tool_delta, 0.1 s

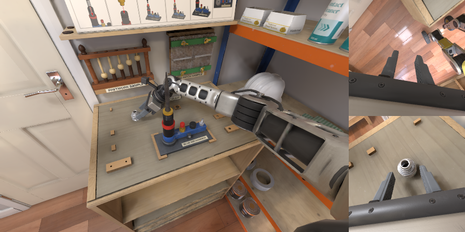R -154 420 462, -72 69 2, 3 0 100, 53. L -363 232 111, 0 100 0, 85 0 -53, 35. Base. Head -13 44. Camera 471, 0 69 72, 100 0 0

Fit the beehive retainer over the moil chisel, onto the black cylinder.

R500501524500500500500 L500500500 B500500500
